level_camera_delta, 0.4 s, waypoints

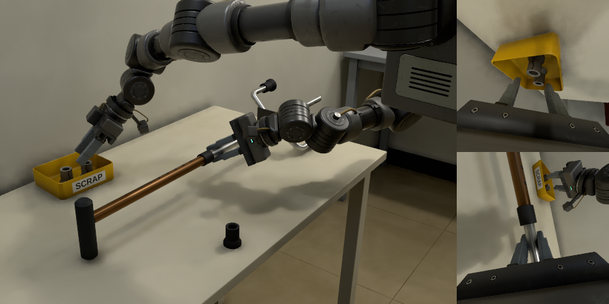R -30 533 1160, -85 47 22, -40 -86 30, 18. L -341 535 1155, -65 74 -17, 29 3 -96, 50. Base. Camera 607, 0 42 91, 100 0 0

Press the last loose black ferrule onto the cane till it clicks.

R501498500500500500482 L542451451529442475500 B500500500
